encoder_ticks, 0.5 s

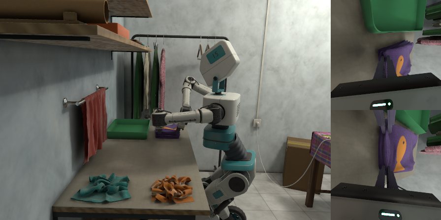R joints 116 0 -118 117 -89 93 91, 379 -111 782, 38 -51 -77, 19 -77 61, 7. L joints 85 31 -93 99 -93 43 92, 505 -58 781, 21 -65 -73, 33 -66 68, 8. Torso joints 198. Base. Camera -219 1709 1349, 35 -91 -20, -93 -36 3
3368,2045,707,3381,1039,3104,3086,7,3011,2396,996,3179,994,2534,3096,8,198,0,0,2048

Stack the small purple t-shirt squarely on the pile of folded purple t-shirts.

3376,2050,717,3384,1049,3108,3082,24,3012,2394,994,3177,995,2538,3098,7,198,0,0,2048
